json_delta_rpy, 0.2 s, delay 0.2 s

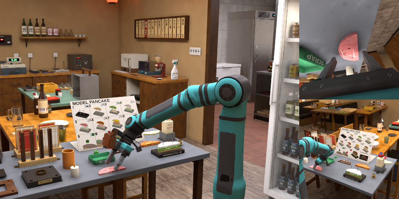R 474 361 27, -9 60 -80, -99 -15 0, 76. Base. Camera -963 861 645, 88 -43 -19, -44 -90 1

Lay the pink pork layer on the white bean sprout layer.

{"arm": {"position": {"x": -0.4, "y": -0.1, "z": 0.2}}}
